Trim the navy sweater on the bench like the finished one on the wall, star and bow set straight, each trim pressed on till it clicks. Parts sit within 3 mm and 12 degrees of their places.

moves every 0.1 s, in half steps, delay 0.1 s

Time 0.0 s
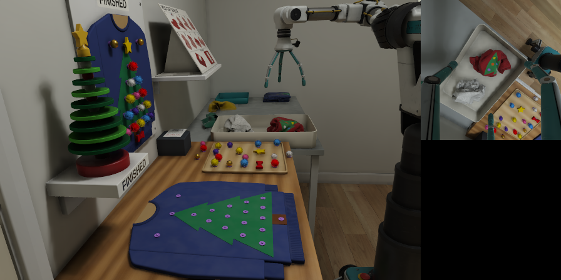C519 R584557607500600500495500400175t500404700i583548700m417548700e677485603

R502498498
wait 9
Rt500506500i495497500m505497500
Rt500512500i490494500m510494500
Rt500512500i490494500m510494500
Rt500511500i491495500m509495500
Rt500511500i490495500m510495500
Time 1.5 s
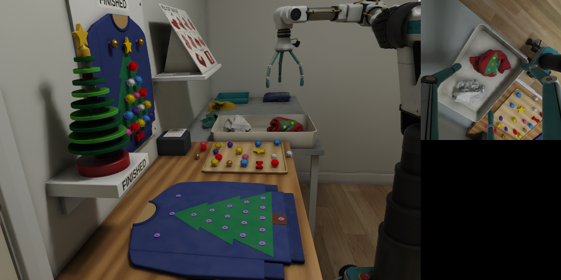C519 R584557607500600500495500400156t500416700i573542700m427542700e677485603

Rt500511500i491495500m509495500
Rt500511500i491495500m509495500
Rt500511500i491494500m509494500
Rt500511500i491494500m509494500
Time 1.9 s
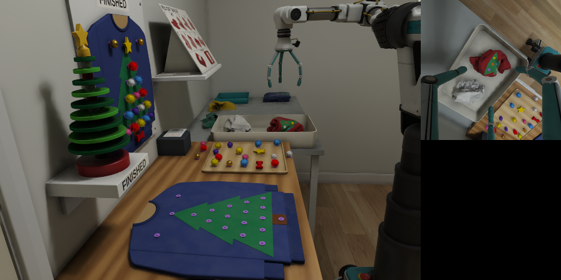C519 R584557607500600500495500400129t500430700i562536700m438536700e677485603

R502498496t500511500i490494500m510494500
R502496494t500511500i490495500m510495500
Rt500511500i490495500m510495500
Rt500512500i490494500m510494500
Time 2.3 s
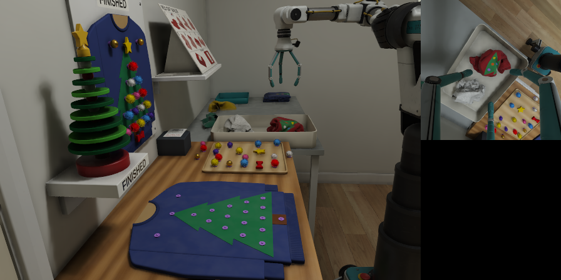C519 R584557607500600500495500400103t500443700i551529700m449529700e677485603

R502496496t500512500i490494500m510494500
Rt500512500i490494500m510494500
Rt500505500i489494500m511494500
Rt500506500i495497500m505497500
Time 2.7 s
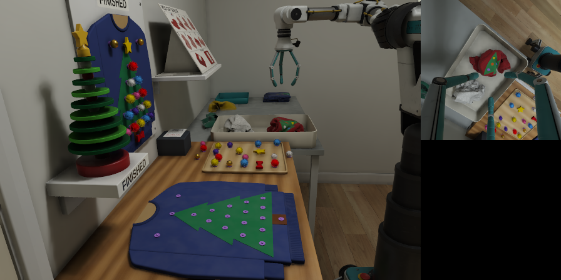C519 R585556606500600500495500400068t500461700i536521700m464521700e677485603

Ri495497500m505497500
Rt500512498i487492497m513492497
Rt500504499i495497499m505497499 B500503499
Rt500498500i502501500m498501500 B501512496
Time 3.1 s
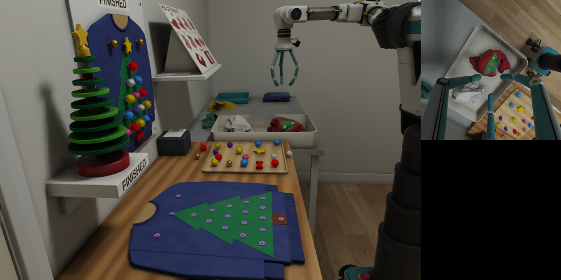C519 R585556606500600500495500400047t500470699i526515699m474515699e677485603

B502525492
B503539487
B504550484
B505558482
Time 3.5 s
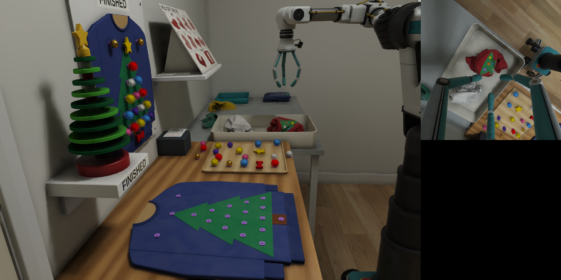C519 R587557600500600499493499400050t500468699i527516699m473516699e679485593

B505561480
B505560480
B504556481
B504548483
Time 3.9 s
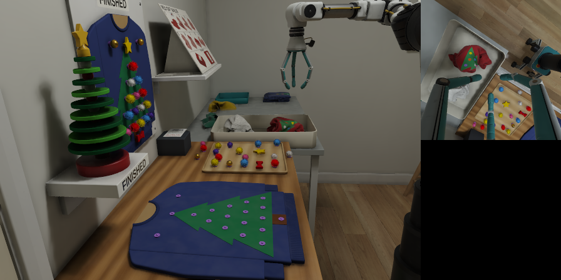C519 R591556575500600500487501401051t500468699i528516699m472516699e683485565

B503538487
B502526491
B501513496
hold
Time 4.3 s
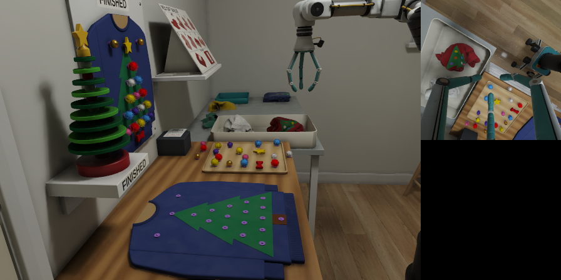C519 R594556560500600500483500401051t500468699i528516699m472516699e685485547

hold
hold
hold
hold
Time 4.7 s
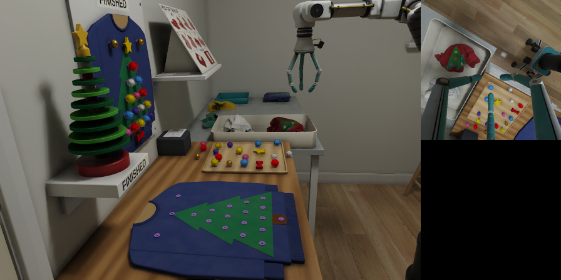C519 R594557562500600500483500401051t500468699i528516699m472516699e685485546

hold
hold
hold
hold
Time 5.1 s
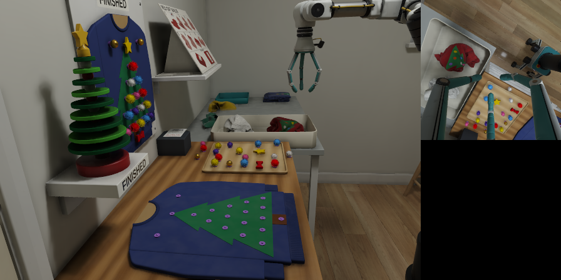C519 R594556561500600500483500401051t500468699i528516699m472516699e685485546

hold
hold
R498498498
R494500498502500502500
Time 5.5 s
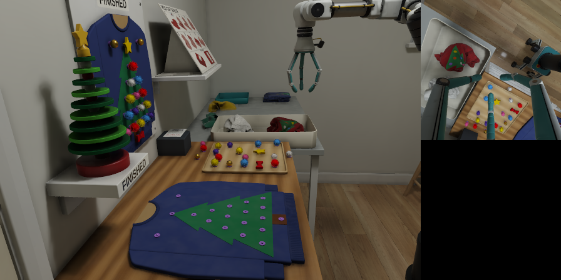C519 R594556561500600500483500401051t500468699i528516699m472516699e685485546

R486504499502498506500
R480508499503498510500
R472512500503498514500
R462514500505496516500
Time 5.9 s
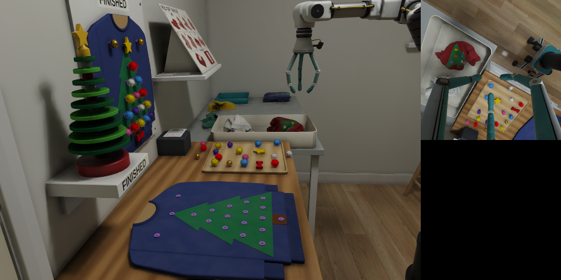C519 R592557561498600501484500401051t500468699i528516699m472516699e684485546

R454518501505494520500
R446520501505494522500
R438520500506492526500
R430520498506490530500
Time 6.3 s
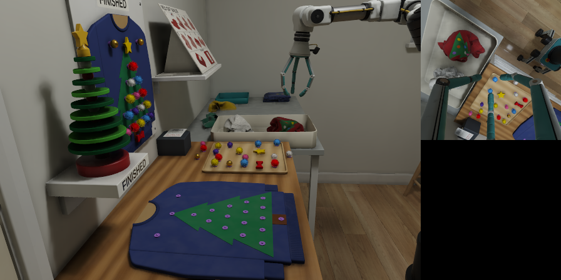C519 R585560562489599503486501401051t500468699i528516699m472516699e684486546

R424518493506488534500
R419516489506486536500
R415512483508484541500
R411508477507482543500
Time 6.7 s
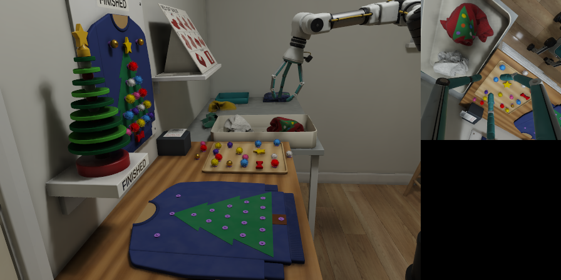C519 R570564562470595505492502400051t500468699i528516699m472516699e683487547

R410504467507480547500
R408498456505476548500
R409490446505472550500
R414482437505470552500
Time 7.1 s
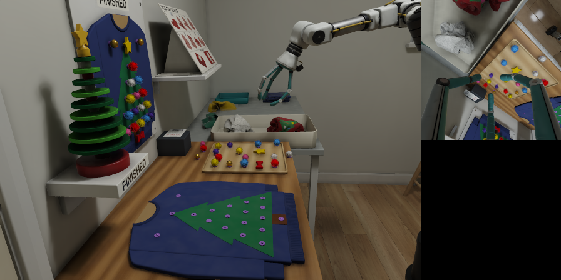C519 R554565557447585503502505400051t500468699i528516699m472516699e683488547

R422472435511466555500
R437468444519466549500
R456468459528466542500e502498498
R473474476536470530500e502490498
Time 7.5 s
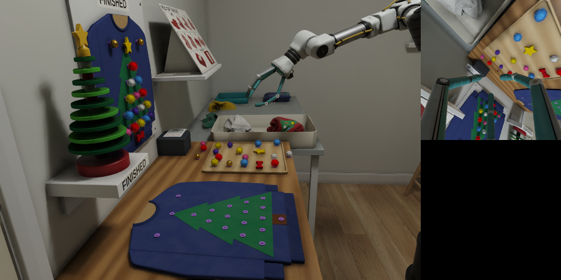C519 R539560548426567496518514403051t500468699i528516699m472516699e682490548

R487482483541472522500e502486498
R495486480543470517500e502484498
R502488472541468514500e502484496
R502484466539468512500e502482496
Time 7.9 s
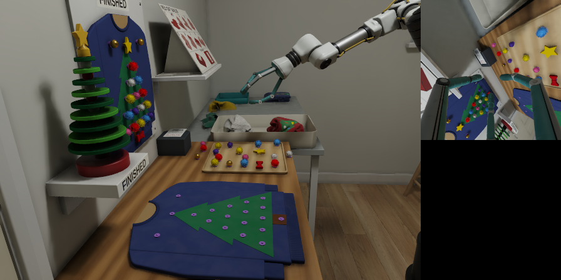C519 R534556545418557496528534410051t500468699i528516699m472516699e682489547

R500472462533468514500e502478496
R499456458527468514500e498472496
R499448456519468511500e498464494
R503448454514470505500e496464494
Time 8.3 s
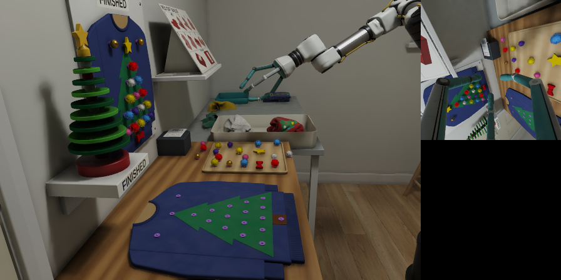C519 R534553540414551493539555426051t500468699i528516699m472516699e682485547

R505458448512468499500e492466496
R510478436511466491500e484472499
R513502417509458483500e471492508
R512522397507452476500e459516518
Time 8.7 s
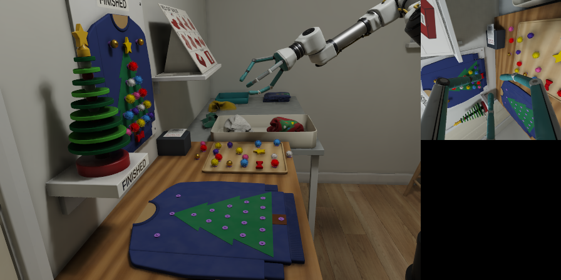C519 R534545530416551480551562441051t500468699i528516699m472516699e681478546

R515540383508446472500e446542527
R519558385508446468500e438566532
R524566401512450467500e434578532
R526572427516460463500e432582528
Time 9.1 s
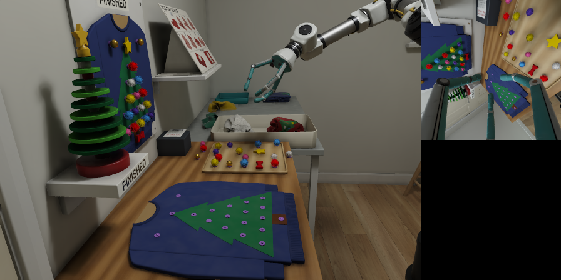C519 R537550514429561463571557458051t500468699i528516699m472516699e673481549

R527576458522470463500e435580522
R523576487528480464500
R515572513530490466500
R510566533532500468500
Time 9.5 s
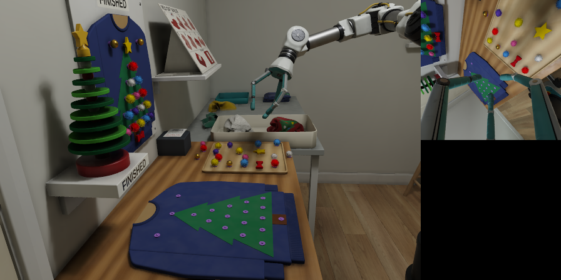C519 R543563502452576456588544480051t500468699i528516699m472516699e662495553

R503558548534508472500
R501550556533514476500
R498542562531520478500e462560498
R496536564529524482500e468558496
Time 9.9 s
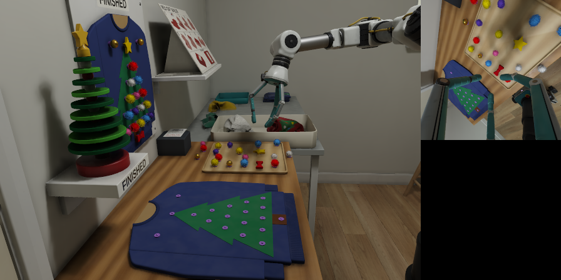C519 R545576510468591473595529487051t500468699i528516699m472516699e654507554

R496530564527526484500e470556494
R496524562525528485500e474548494
R499516556523526489500e478542493
R499512550521524491500e480538493
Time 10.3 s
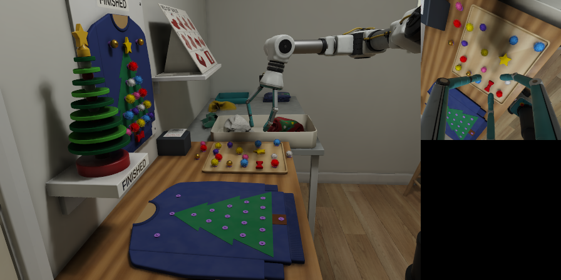C519 R545582521474596489595523479051t500468699i528516699m472516699e648516554

R501510542516522493500e486532493
R502506534514520495500
R502504526510516495500
R501500516
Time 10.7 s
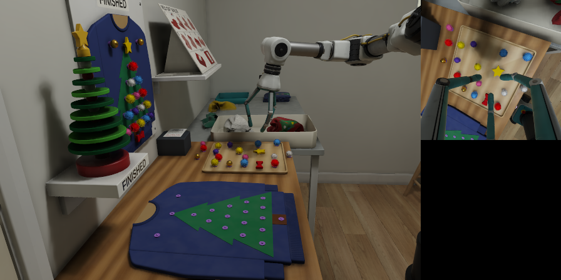C519 R545585531479598503592521467051t500468699i528516699m472516699e645522552

R502500508504506498500
hold
hold
hold
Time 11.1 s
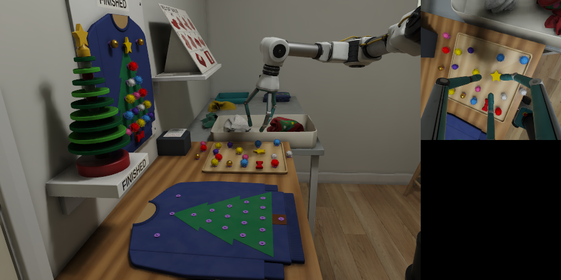C519 R545585534481598507591521463051t500468699i528516699m472516699e644523552

R500538498
R500580500
R502616500
R502620502
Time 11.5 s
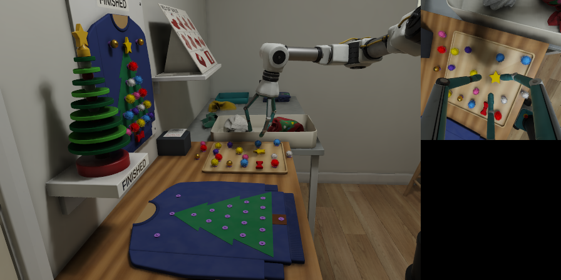C519 R545593534481598508591521463051t500468699i528516699m472516699e644524552

R502588500
R502546498
R502514498502500500500
hold
